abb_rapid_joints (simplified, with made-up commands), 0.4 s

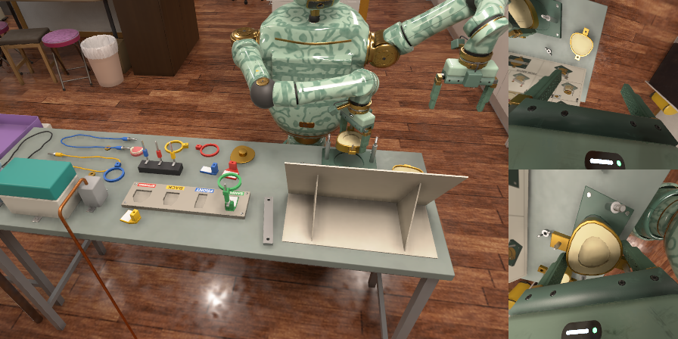R joints 95 -16 -83 84 -138 122 112, 356 158 107, 0 -1 -100, -81 -58 0, 96. L joints -1 130 20 99 164 -108 54, 430 400 305, 0 0 -100, 0 100 0, 110. Torso joints 274. Base. Camera 1342 30 855, -72 -15 -67, -17 98 -4
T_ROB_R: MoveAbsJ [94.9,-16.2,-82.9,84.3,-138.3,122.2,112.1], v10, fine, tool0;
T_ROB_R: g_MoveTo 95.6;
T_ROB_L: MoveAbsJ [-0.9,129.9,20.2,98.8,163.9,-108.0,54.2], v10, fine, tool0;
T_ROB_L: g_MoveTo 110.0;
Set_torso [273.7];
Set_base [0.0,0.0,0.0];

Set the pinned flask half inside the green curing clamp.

T_ROB_R: MoveAbsJ [88.8,-16.0,-87.3,83.9,-140.9,117.0,114.0], v150, fine, tool0;
T_ROB_R: g_MoveTo 85.2;
T_ROB_L: MoveAbsJ [-0.9,129.9,20.2,98.8,163.9,-108.0,54.3], v10, fine, tool0;
